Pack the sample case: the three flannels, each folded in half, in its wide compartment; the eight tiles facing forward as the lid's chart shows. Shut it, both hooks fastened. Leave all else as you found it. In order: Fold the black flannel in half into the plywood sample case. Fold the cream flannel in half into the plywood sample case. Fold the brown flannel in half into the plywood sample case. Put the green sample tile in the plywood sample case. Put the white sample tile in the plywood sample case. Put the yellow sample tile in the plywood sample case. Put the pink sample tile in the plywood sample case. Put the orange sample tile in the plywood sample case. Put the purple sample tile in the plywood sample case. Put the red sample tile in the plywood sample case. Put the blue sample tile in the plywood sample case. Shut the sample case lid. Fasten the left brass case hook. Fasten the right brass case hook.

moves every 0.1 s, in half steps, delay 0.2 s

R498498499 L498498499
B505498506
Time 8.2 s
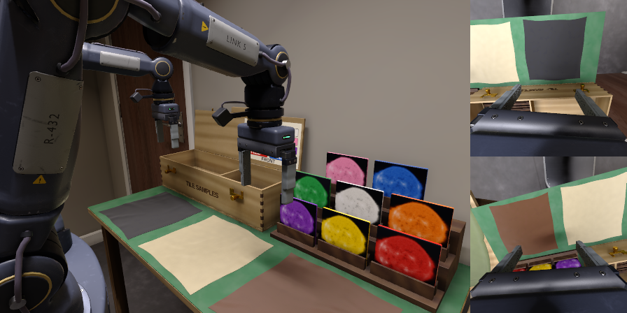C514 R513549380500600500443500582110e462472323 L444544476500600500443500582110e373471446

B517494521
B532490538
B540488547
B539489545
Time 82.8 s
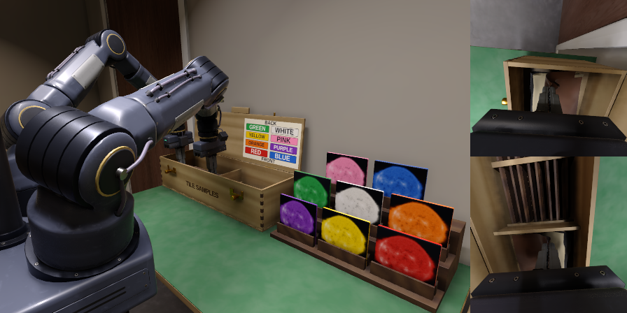C514 R477578493504600503427505432002e482496416 L443578529504600503573495568002e403469479

R491512487496500504500 L489512488
R495506491 L493504493499500501500
hold
hold
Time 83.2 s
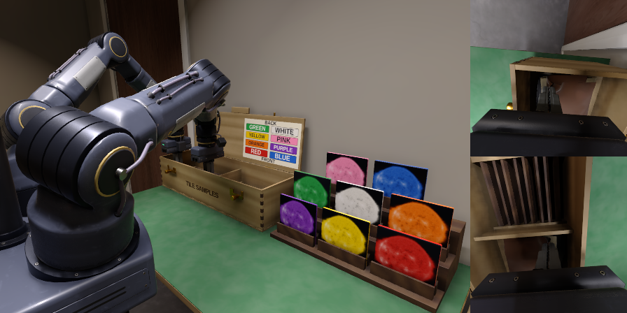C514 R474582490500600500427500432002e483498416 L440582527500600500573500568002e404470480

hold
R500498497500500500505 L500498497500500500505
hold
R499498496500500500507 L500498497501500501508
hold
R500498497 L500498497500500500497
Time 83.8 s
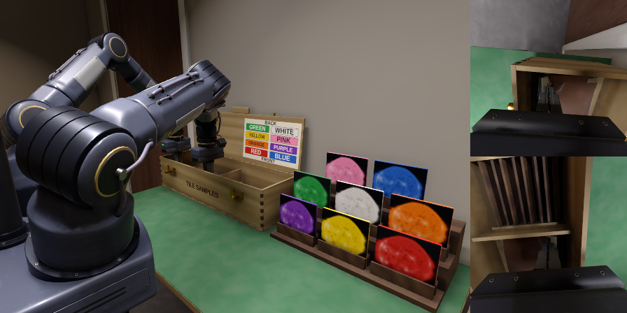C514 R474582490500600500427500432004e483498416 L440582527500600499573500568004e404471480

hold
hold
L502498496500500500509
hold
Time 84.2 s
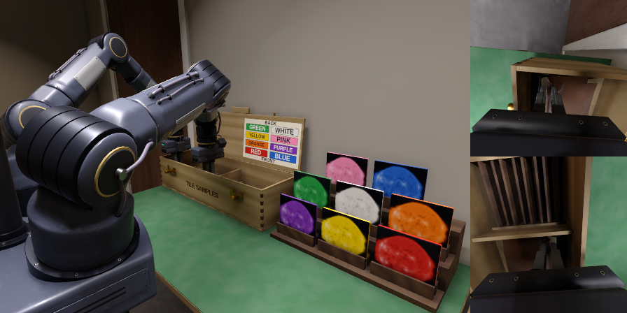C514 R474582490500600500427500432009e483498416 L440582527500600500573500568010e404471480

hold
hold
hold
R500498497501500499506 L499498499500500500505
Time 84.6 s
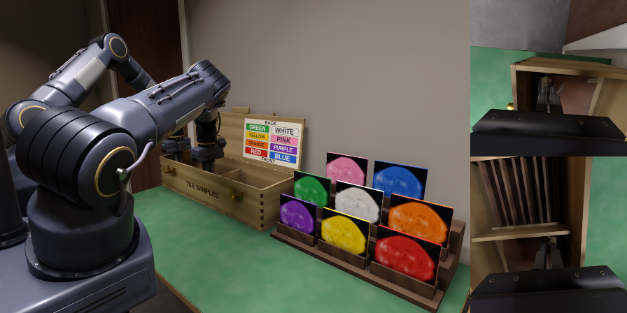C514 R474582490500600500427500432009e483498416 L440582527500600500573500568008e404471480

hold
R500498497500500500500 L500498497
hold
hold
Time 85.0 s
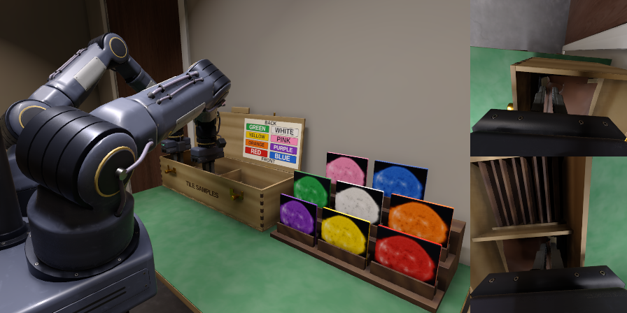C514 R474582490500600500427500432009e483498416 L440582527500600499573500568014e404471480

hold
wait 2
R496494493 L495494494
R492488488 L492488491
R489476488 L491474490
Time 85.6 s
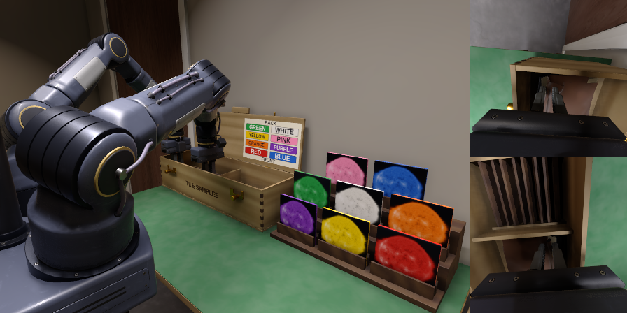C514 R474582490500600500427500432015e483498416 L440582527500600499573501568014e404471480

R492462491 L494460490
R495442494 L495444491
R496430493 L496430493e490466474
R495426491 L496426493
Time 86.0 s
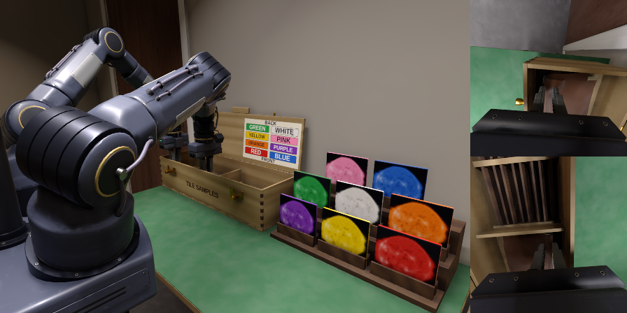C514 R473577489500600500427500432015e483494415 L438577525500600499573500568014e402467478

R494430487 L494430490
R492444488 L492444488
R492462488 L494462487
R495482491 L496480490
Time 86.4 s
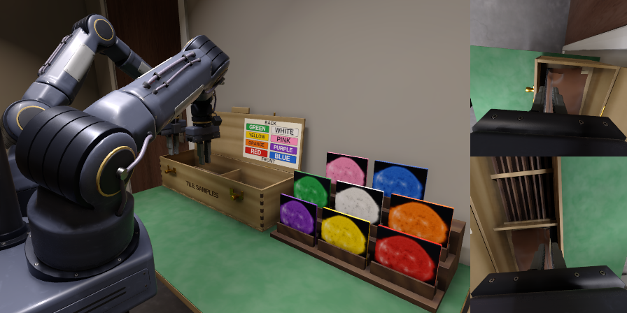C514 R472563487500600500427500432015e483486412 L437563524500600500573500568014e399460473

Re506504500
R500498497
hold
hold
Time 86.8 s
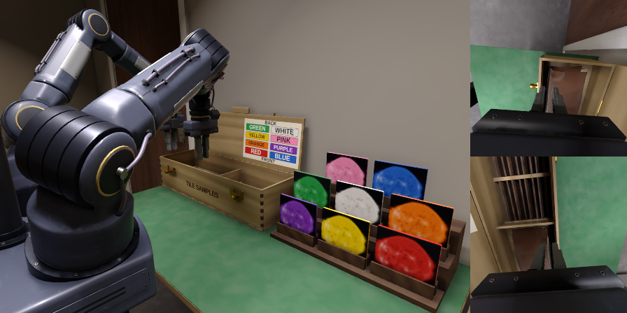C514 R471559486500600500427500432015e483484410 L437559523500600499573500568014e397457471

hold
L499498501501492499500
L498498507503482497503
L496498514502470496500
L498498515503464495505
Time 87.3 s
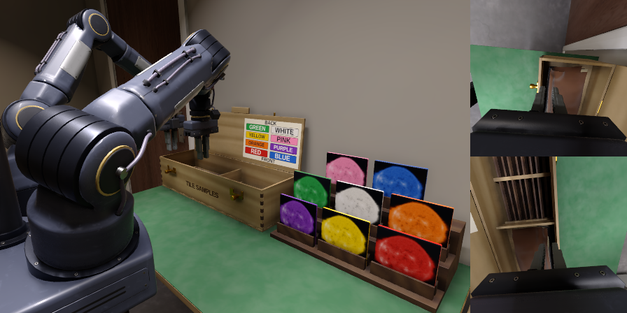C514 R471559486500600500427500432015e484484410 L437559523500600500572500570014e397457471

L496498517503460495500
L496498517503460495500
L499498517500462494500
L499498517500464494503
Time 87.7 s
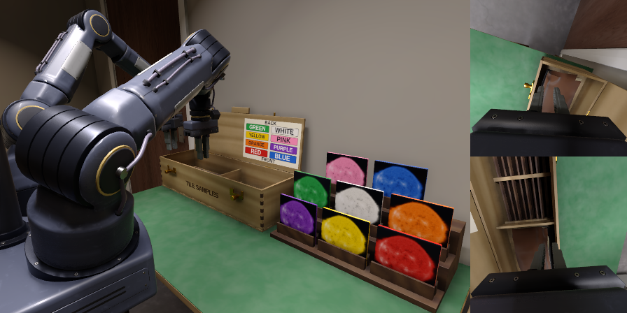C514 R471559486500600500427500432015e484484410 L436559527504600502550496586019e397457471

L499498517502464496500
L499498517503464495500
L502498517502466493500
L502498517500466494503
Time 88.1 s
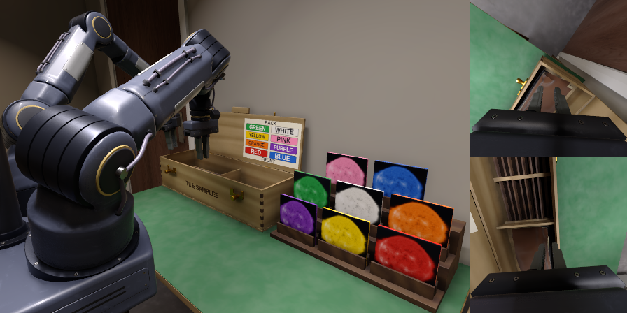C514 R471559486500600500427500432015e484484410 L436559531506600504529495596022e398458472

L502498517500466494500
L502500514502468496500
L505498514502468496500
L505498514500468494500
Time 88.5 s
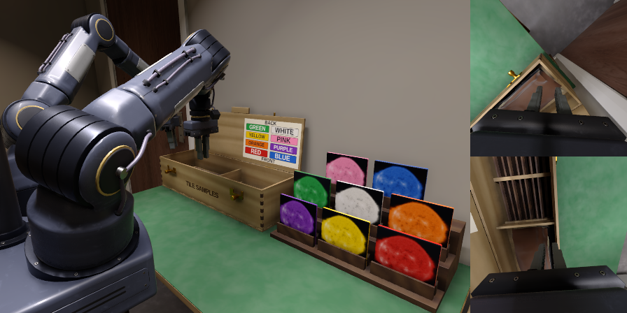C514 R471559486500600500427500432015e484484410 L436560535509599506504493600025e399459472

L505498514500470494500
L503500516500470494503
L506500516500472494500
L506500516500470494500
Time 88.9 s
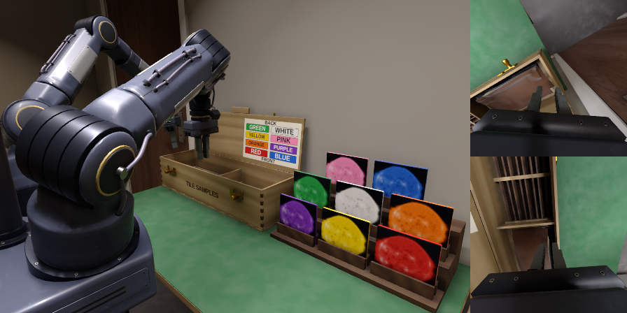C514 R471559486500600500427500432015e484484410 L437560538511599509482493598025e401460473

L506500513499472496500
L508500512499472496500
L508502512499474496500
L508500515500474494500
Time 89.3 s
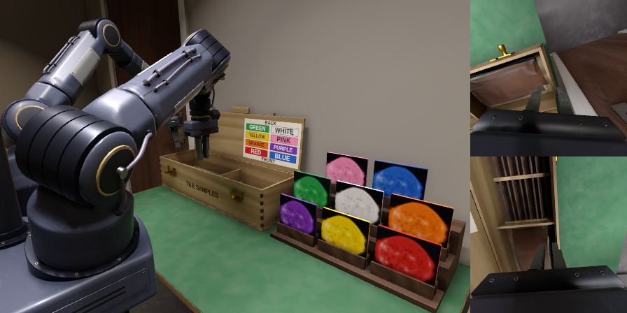C514 R471559486500600500427500432015e484484410 L438560542513599511460495591028e403463474

L508504515500474494500
L509512513500472494500
L511528512500474494500
L511544512499478496500
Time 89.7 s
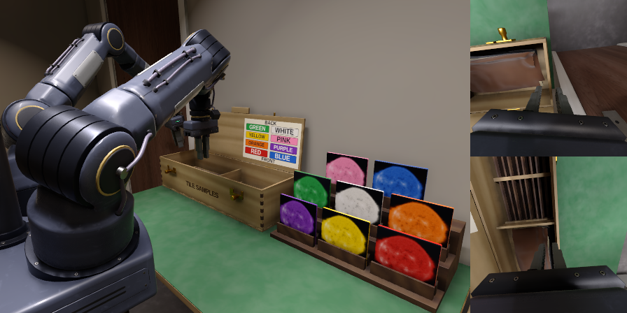C514 R471559486500600500427500432015e484484410 L440561546514598513443497582028e405465475

L509552510499484496500
L509548508
L508544506e520536517
L510540505
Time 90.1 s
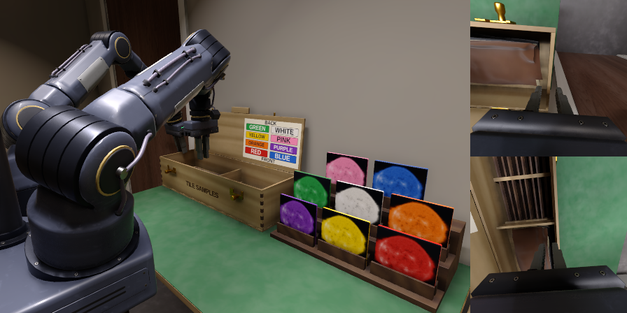C514 R471559486500600500427500432015e484484410 L442569548515598514433500574028e408470478

L508540503
L505538503
L503528500
L501518499
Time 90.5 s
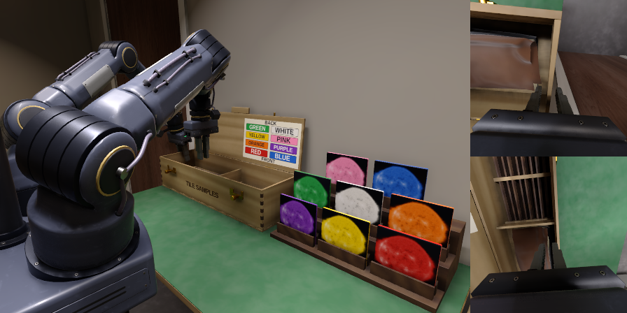C514 R471559486500600500427500432015e484484410 L444578550515598514432500573028e411476481

L501506499
L500502497
hold
hold
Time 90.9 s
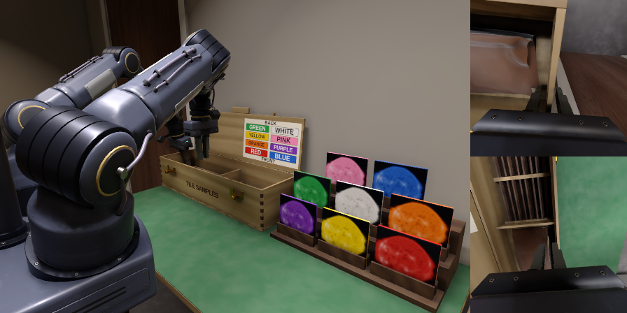C514 R471559486500600500427500432015e484484410 L444583550515598514432500573028e412479483

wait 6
L501500499
L503504497
L504508499
L504508499
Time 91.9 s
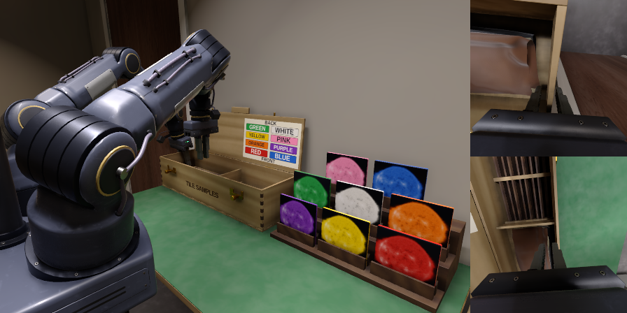C514 R471559486500600500427500432015e484484410 L445583551515598514432500573028e412479483

L503504497
L503502497
hold
L500500497
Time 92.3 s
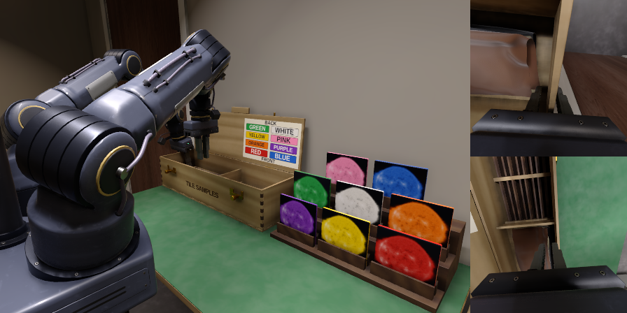C514 R471559486500600500427500432015e484484410 L445585551515598514432500573028e413481483

L499500499
hold
L500500497
L500500497
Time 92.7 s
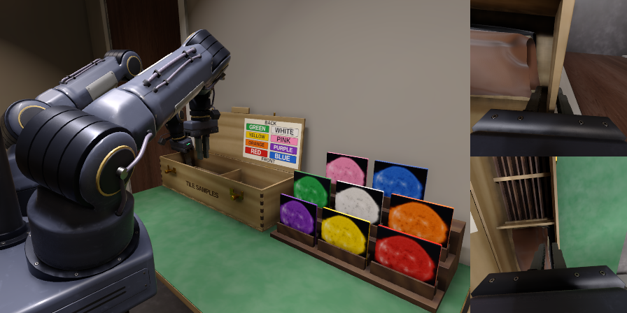C514 R471559486500600500427500432015e484484410 L445586551515598514432500573028e413481483

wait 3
L501500499
L504500502
L505498503
L505498503
L505498503
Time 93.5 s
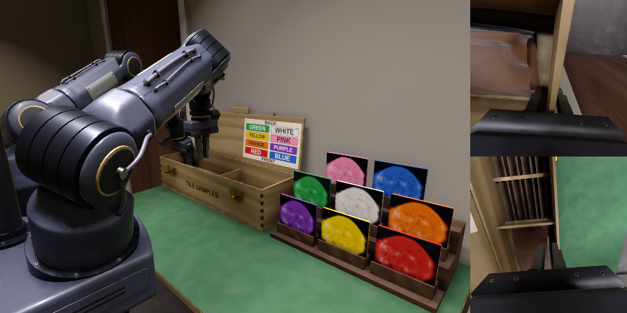C514 R471559486500600500427500432015e484484410 L446586551515598514432500573028e413482484

L507498505
L507498502
L507498502
L507498502
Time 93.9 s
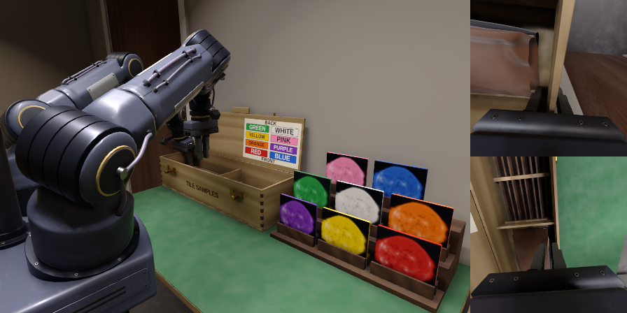C514 R471559486500600500427500432015e484484410 L447586552515598514432500573028e414483484

L505498503
L504498502
hold
hold
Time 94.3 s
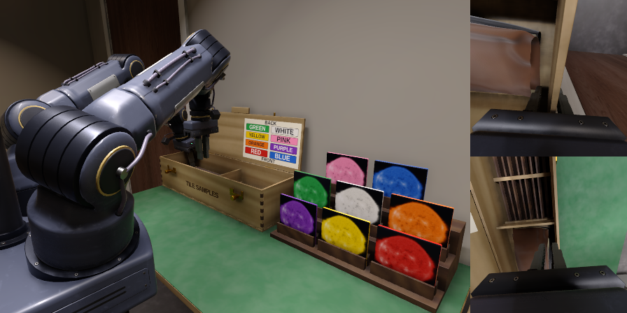C514 R471559486500600500427500432015e484484410 L449586553515598514432500573028e414484484

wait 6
L499488499
L497478497500498500500
L496462496
L495452491
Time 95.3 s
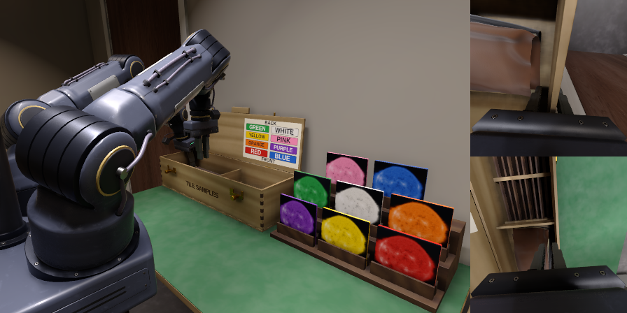C514 R471559486500600500427500432015e484484410 L449585553515598514432500573028e414485484

L492438488
L488434487
L484430485
L481430479
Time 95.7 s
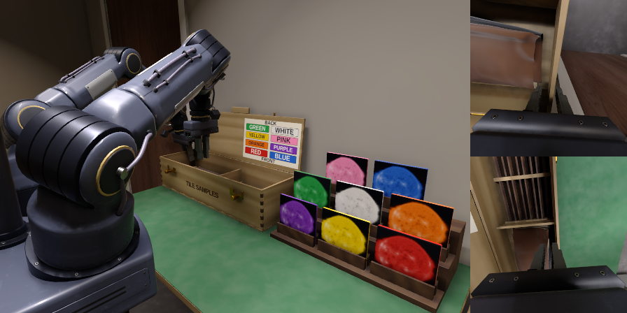C514 R471559486500600500427500432015e484484410 L448577552515598514431500573028e413478482

L476432473
L471438467
L469452468
L475466474
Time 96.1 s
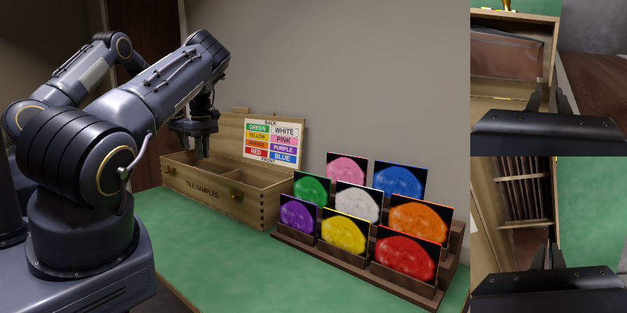C514 R471559486500600500427500432015e484484410 L444563549515598514431500573028e408468476

L485482484
hold
hold
hold
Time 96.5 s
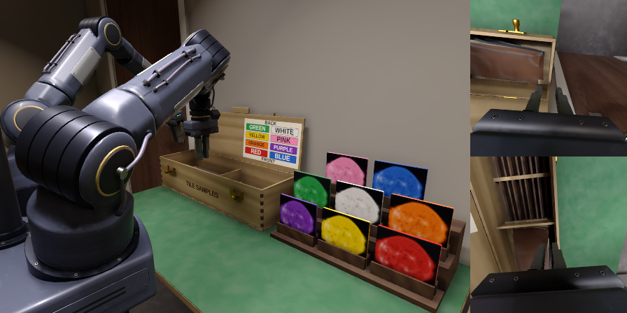C514 R471559486500600500427500432015e483484410 L439555544515598514431500573028e404460472

hold
hold
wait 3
R518492481
R539486468500500500505
